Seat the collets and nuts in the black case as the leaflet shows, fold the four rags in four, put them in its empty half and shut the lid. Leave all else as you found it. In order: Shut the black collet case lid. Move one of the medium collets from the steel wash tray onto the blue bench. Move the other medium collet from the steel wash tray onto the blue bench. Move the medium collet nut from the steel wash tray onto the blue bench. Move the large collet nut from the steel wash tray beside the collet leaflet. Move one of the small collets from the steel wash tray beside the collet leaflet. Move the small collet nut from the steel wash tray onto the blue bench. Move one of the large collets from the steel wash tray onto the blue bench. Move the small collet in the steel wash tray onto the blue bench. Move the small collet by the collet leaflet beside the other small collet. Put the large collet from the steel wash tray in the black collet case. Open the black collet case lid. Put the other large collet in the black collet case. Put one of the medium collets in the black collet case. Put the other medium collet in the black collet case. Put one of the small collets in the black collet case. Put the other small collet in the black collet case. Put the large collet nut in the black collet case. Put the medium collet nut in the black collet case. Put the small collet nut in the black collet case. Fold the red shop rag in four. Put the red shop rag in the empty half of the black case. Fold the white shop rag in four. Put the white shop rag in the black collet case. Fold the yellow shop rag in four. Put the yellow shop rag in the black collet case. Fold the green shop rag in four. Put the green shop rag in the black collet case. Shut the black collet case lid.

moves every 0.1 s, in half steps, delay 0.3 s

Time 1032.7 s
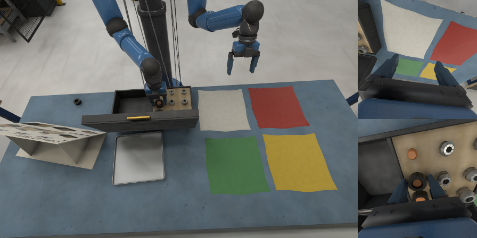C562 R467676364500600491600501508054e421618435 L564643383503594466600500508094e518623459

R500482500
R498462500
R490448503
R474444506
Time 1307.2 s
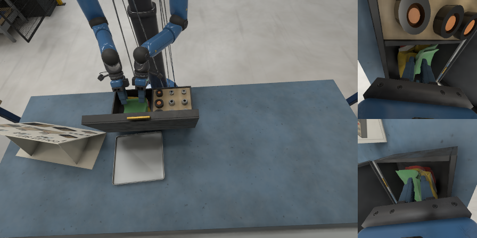C562 R420678370508587451495550587020e382632472 L442677372485586450504450413020e494634469

R485460513512500501500 L513460513512498497500
R484456500514498499500 L518456504514496497500
R482458496514498499500 L518458500515496495500
R484462496512500499500 L516462498513498495500
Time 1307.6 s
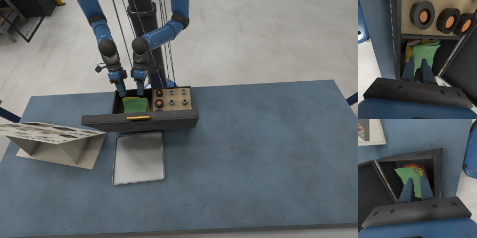C562 R418670377507589456495545589020e381632474 L443670379486588455504455411020e495634470

R486468499510500499500 L514468499510498497500
R492480499 L508480503
R498492500502500500500 L502494502502500498500
hold
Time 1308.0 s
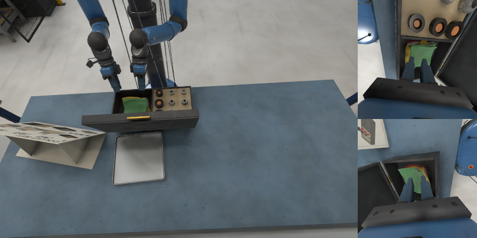C562 R414661377509593465495536593020e385633468 L447661379489592464505464407020e491633464

hold
hold
hold
hold
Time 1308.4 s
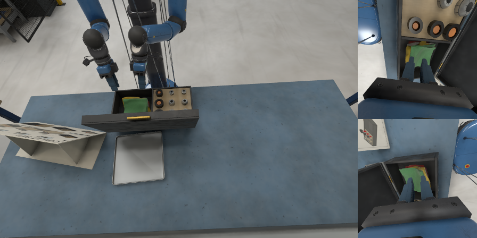C562 R414659377509594466495534594020e385633467 L447660379490593465505466406020e491633464

R500500500
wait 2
R494500501 L503486488498488504505
R486500503500504500500 L507472475493478507511
R481500504500506500500 L507464467491472507500
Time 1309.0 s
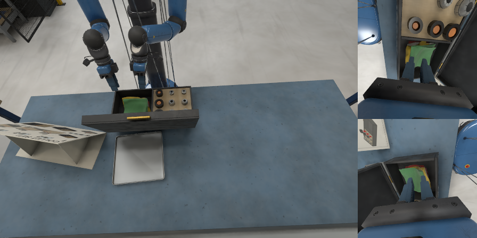C562 R414660377509594466495534594020e385633467 L447660379490593465505466406020e491633464

R481500504500506500503 L508462465491468507517
R477500506500508500500 L508460465491466509500
R475500506500508500505 L510460463491466509506
R471500507500508500500 L510460463491468509500
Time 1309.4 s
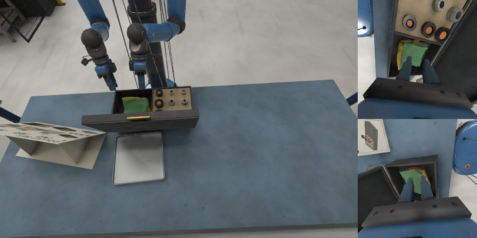C562 R410660377508594466498534594020e385633469 L449652372492591458526461412037e489633460

R469500507500510500500 L510460465491468509506
R465502507500512502500 L510460465491466507500
R463502508500512502504 L510460463493466507507
R461500510500512500500 L510458461495468512500
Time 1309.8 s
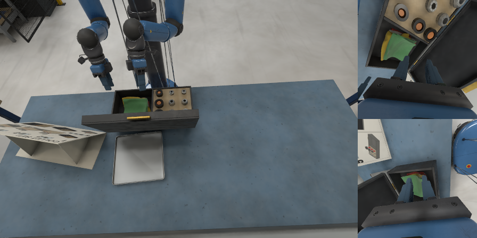C562 R404660379506594466505534594025e385633472 L451643364498587451551459424049e486632454

R459500508500512500500 L510458459496470516507
R459500508500512500500 L510458459500470518500
R461500510500514500504 L510458459500470518506
R463500508500512502500 L510458457500470518500
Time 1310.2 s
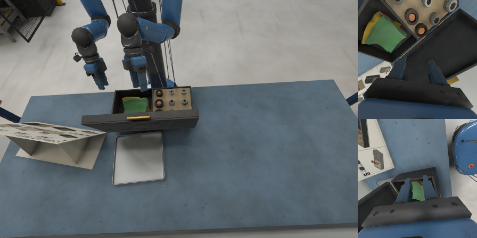C562 R395660381502594465513534593029e386632476 L453634355503585447571461441063e482629445

R465500507500510502500 L510458457500470518507
R467502507500510500500 L510458459500470518500
R469502507500510500504 L508458459500470518507
R471500507500510500500 L508460457500470518500
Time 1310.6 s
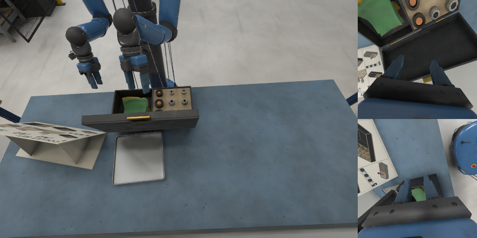C562 R386660383498594465523534591033e388632479 L456624345503586449589475463076e479624433

R473500507500510500500 L511464453502470516505
R477500506500508502500 L511468447507472515500
R479500506500506502500 L508474442511474515504
R480500504500506500500 L508482442513478513500
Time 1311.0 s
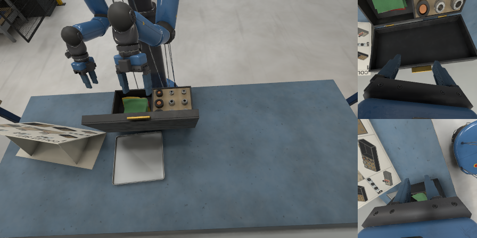C562 R379661384496594465529534589037e390631480 L458615334503587451598488485088e477617422

R481500504500506500503 L507486446513482511500
R483500504500506500500 L506490456509484509500
R488500503500504500500 L503492468507488507500
R494500503 L502494484
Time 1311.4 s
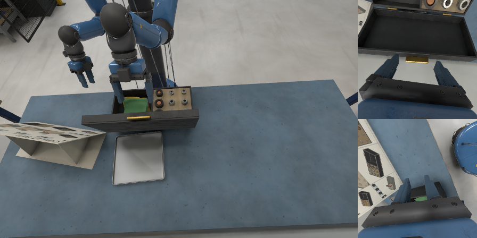C562 R375661385494594465533534588037e391631480 L459612323502591459600497499092e476606408

hold
L500500502500500500500
hold
hold
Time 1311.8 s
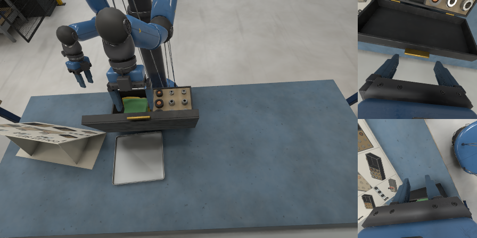C562 R374661386494594466534534587040e392631480 L460611318501593463600500505092e476602404

hold
L499516494
L499534488
L501542486
L502540484
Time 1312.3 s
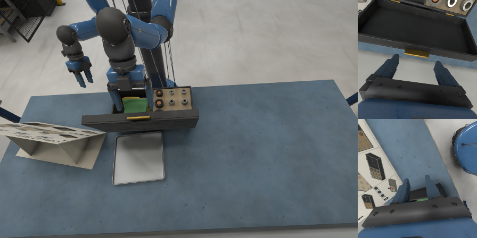C562 R374661386494594466534534587040e392631480 L460611318501593463600500505092e476602404

L501532486
L501522492
L500512498
hold
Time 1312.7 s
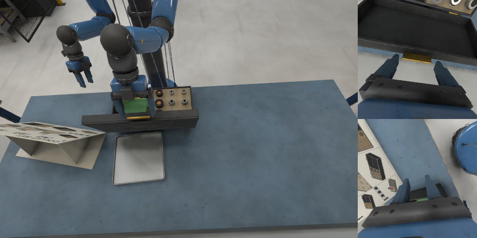C562 R374661386494594466534534587040e392631480 L460621315502593463600500505092e477603405

hold
L500498500500500500495
hold
hold
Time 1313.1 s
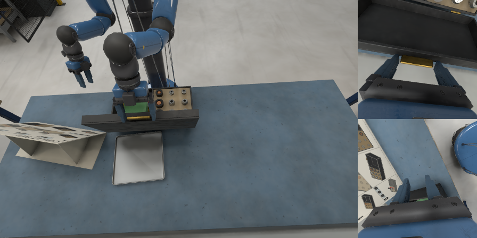C562 R374661386494594466534534587040e392631480 L460623314501593463600500505092e477604405

L500500500
L500500500500500500495
hold
L500498500500500500495
hold
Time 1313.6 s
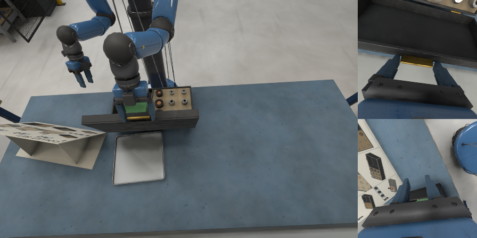C562 R374661386494594466534534587040e392631480 L460623314502593463600500505083e477604405

L502498502500500500495
R500498500
hold
hold
hold
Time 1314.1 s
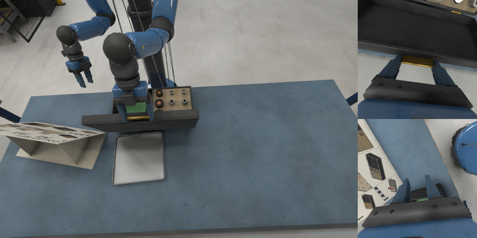C562 R374661386494594466534534587040e392631480 L460623314501593463600500504080e477604405

L500494516496500500500
L501488532492500499500
L500486544492498499500
L499486548494498499500
L499488548494498499500
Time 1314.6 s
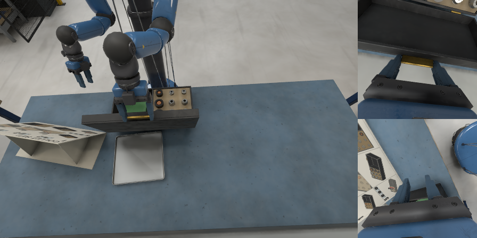C562 R374661385494594466534534587040e392631480 L459622316501592460600500504080e478607408

L499490546492500499500
L499494546492500499500
L499494546492500499500
L499496546494500499500
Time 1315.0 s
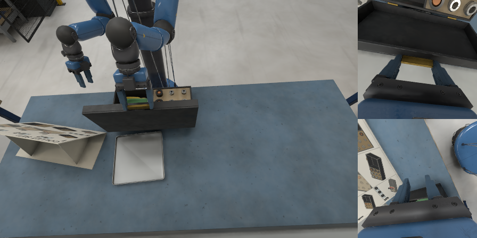C562 R374661386494594466534534587040e392631480 L459619326502589455600500505080e478614417

L499498548494500499500
L499500548492500499500
L499502548492500499500
L499506546492500499500
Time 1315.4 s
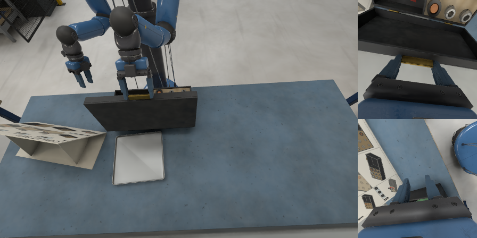C562 R374661385494594466534534587040e392631480 L459619336502586449600500505080e478620426

L499506546492500499500
L499510546492500499500
L499512546492500499500
L499514546494500499500
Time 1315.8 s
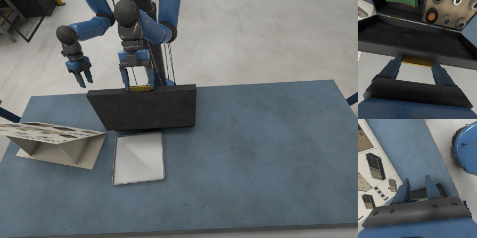C562 R374661385494594466534534587040e392631480 L458620347503582443600500505080e480626437

L500516544496500500500
L500518544496500500500
L500520544496500500500
L498522542496500500500
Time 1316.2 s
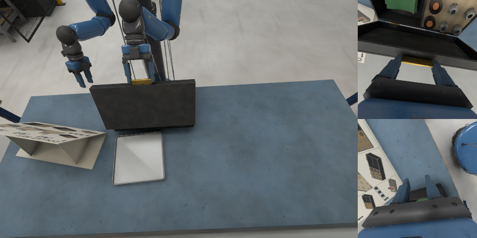C562 R374661385494594466534534587040e392631480 L458623358503578437600500505080e484630448

L498524540496500500500
L498526540496500500500
L498528538
L498530538
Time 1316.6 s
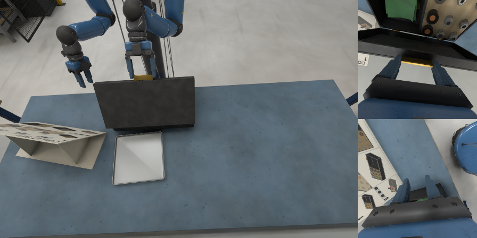C562 R374661385494594466534534587040e392631480 L457628366503576435600500505080e489633460

L498532538504500500500
R500500500 L498534536
L499536534506500501500
L499538532506500501500
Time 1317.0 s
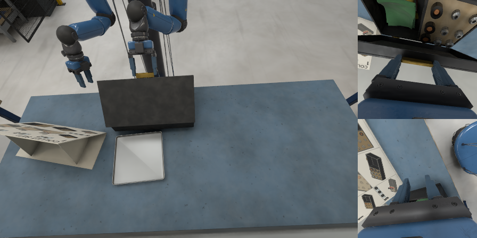C562 R374661386494594466534534587040e392631480 L457634375503575434600500505080e494634469

L499538530506498501500
L499540528506500501500
L499540528506500501500
L499542526508500501500
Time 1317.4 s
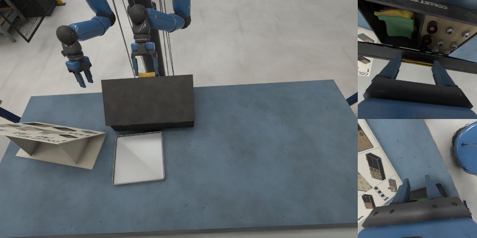C562 R374661386494594466534534587040e392631480 L456644383503578437600500505080e499633476

L498544524508500501500
L498544522508498501500
L498546520510500501500
L498544518510500499500
